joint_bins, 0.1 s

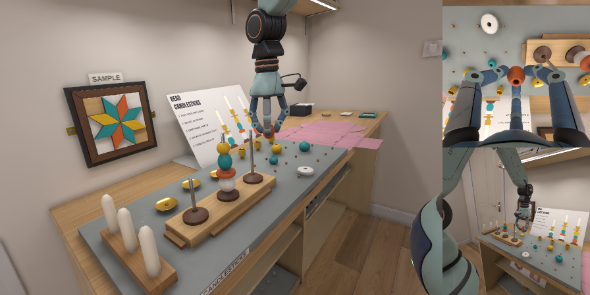R joints 11 17 117 2 39 -73, 405 -82 961, 0 0 -100, 50 87 0, 29, tips 0 -23 146, 20 11 146, -19 11 146. Torso joints 287. Base. Camera 87 421 1109, 68 -67 -31, -72 -69 -9

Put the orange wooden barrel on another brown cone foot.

121 122 127 127 135 136 26 128 129 128 128 128 128 128 128 128 128 128 128 128
